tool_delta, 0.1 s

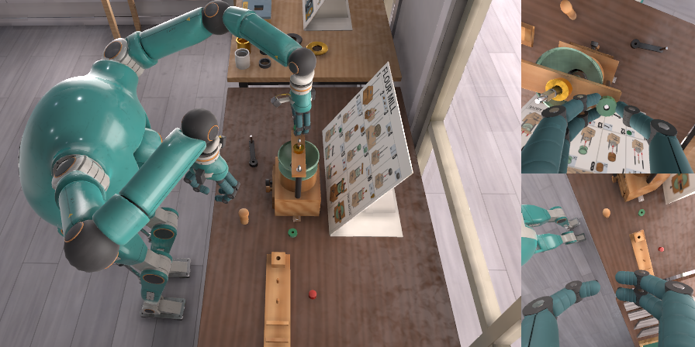R -142 875 627, 0 100 0, 95 0 -33, 19, tips 0 -19 129, 12 17 131, -12 17 130. L 79 977 944, -1 100 -1, -23 1 97, 18, tips 0 18 145, 12 -18 146, -12 -17 147. Base. Camera 1221, -3 79 62, 100 3 0

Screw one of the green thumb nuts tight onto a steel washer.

R500500500t500500500i500500500m500500500 L500500502500500525485t500483493i500517494m500514495 B500500500
